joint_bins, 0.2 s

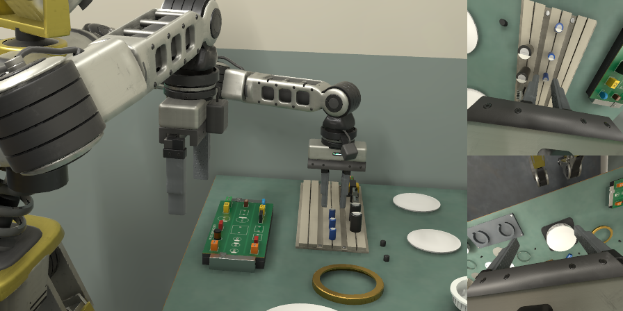R joints 112 45 -86 125 -66 96 -97, 313 -137 1070, 0 0 -100, 0 100 0, 110. L joints 54 58 -55 84 71 -92 115, 473 382 853, 0 0 -100, -100 -8 0, 25. Torso joints 398. Base. Camera 527 -961 1411, -18 93 -33, 98 20 2

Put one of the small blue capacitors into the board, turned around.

128 128 128 128 128 128 128 255 125 129 128 128 128 131 128 58 128 128 128 128
